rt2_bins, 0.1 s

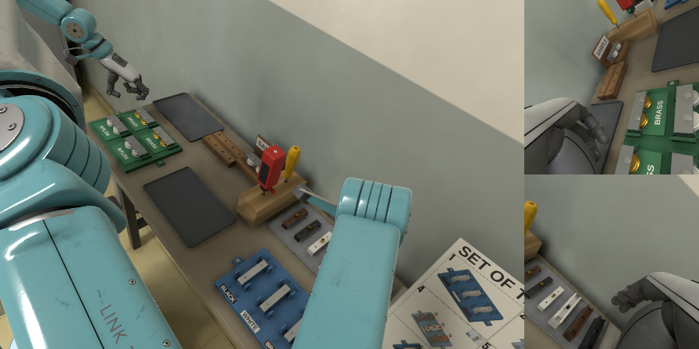R 405 -441 264, 0 0 -100, 100 0 0, 96, tips 15 -12 123, 21 106 124, 4 106 125. L 373 322 108, 0 1 -100, -74 67 1, 26, tips 16 -18 107, 16 -75 107, 6 -43 74. Base. Camera 42 -502 706, 56 44 -71, 73 -66 17

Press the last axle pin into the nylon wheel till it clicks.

0 128 128 128 128 128 128 0 128 128 128 128 128 128 128 128 128 128 129 129 127 128 122 186 128 128 128 128 128 128 128 128 128 128 128 128
